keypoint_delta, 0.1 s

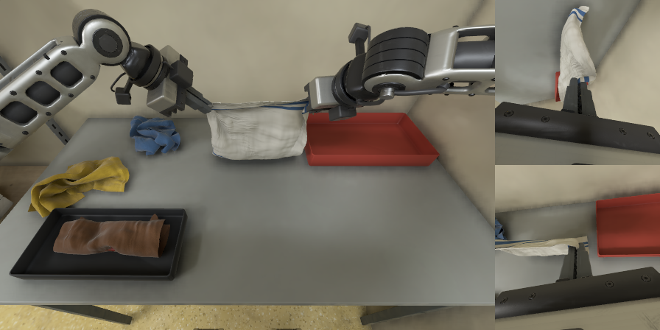R 150 266 403, -14 74 66, 98 3 18, 2. L -95 266 408, 53 77 36, -3 -41 91, 3. Base. Head 0 49. Camera 487, 0 75 66, 100 0 0

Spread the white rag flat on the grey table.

R501517475504507494496507492 L502518474495508492494503500 B500500500 E500501
